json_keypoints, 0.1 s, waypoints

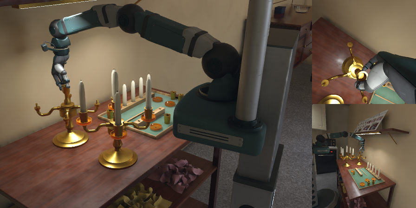R 708 -40 1007, -56 22 -80, 75 -29 -60, 21, tips 15 22 124, 15 72 125, 7 45 63. Base. Camera -178 981 1503, 38 -83 -40, -90 -43 2
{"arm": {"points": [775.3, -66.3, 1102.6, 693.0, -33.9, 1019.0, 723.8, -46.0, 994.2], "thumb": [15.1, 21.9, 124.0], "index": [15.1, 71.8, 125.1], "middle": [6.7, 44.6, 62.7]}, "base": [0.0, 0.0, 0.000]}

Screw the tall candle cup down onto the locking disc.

{"arm": {"points": [728.8, -108.8, 1101.5, 701.4, -30.8, 1013.4, 708.5, -50.7, 997.6], "thumb": [17.4, 31.7, 122.1], "index": [16.0, 62.1, 123.5]}, "base": [0.1, 0.0, 0.001]}
